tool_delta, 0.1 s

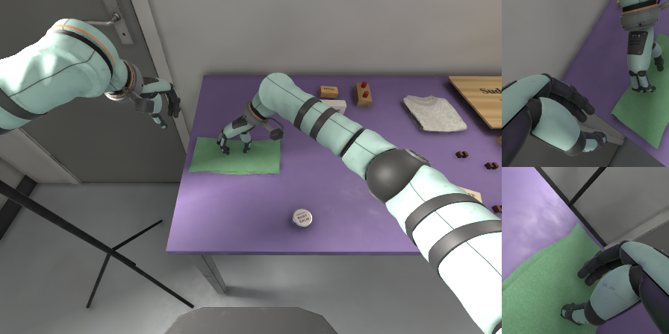R -40 486 413, 0 100 0, -100 0 -2, 37, tips 13 15 105, 18 64 105, 4 64 105. L -175 334 372, 0 100 0, -35 0 -94, 24, tips 13 -21 104, 18 -58 105, 3 -58 105. Base. Head 0 45. Camera 515, 0 81 59, 100 0 0

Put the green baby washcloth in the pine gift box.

R501500509500500500501t500500500i500501500m500500500 L500500500500500500499t500500500i500499500m500500500 B500500500 E500500
